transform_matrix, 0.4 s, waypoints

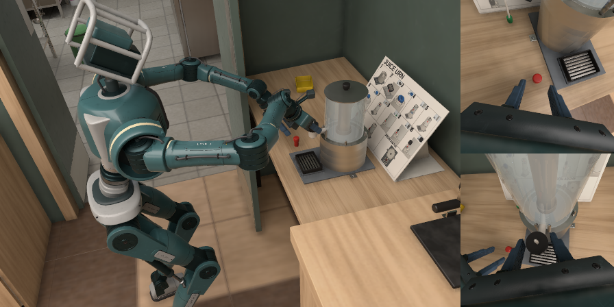R 644 -140 184, 65 10 -76, 15 -99 -1, 51. L 625 16 81, 44 -35 -83, -63 -78 -1, 45. Base. Camera 23 -1208 1080, 21 75 -63, 93 -36 -12
right matrix: 0.747 0.154 0.646 0.644 0.113 -0.988 0.105 -0.140 0.655 -0.005 -0.756 0.184; gripper: 0.051
left matrix: 0.642 -0.631 0.436 0.625 -0.526 -0.776 -0.349 0.016 0.558 -0.005 -0.830 0.081; gripper: 0.045
base: 0.000 0.000 0.000

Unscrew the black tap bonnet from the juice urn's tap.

right matrix: 0.580 -0.639 0.505 0.645 -0.480 -0.769 -0.422 -0.140 0.658 0.002 -0.753 0.184
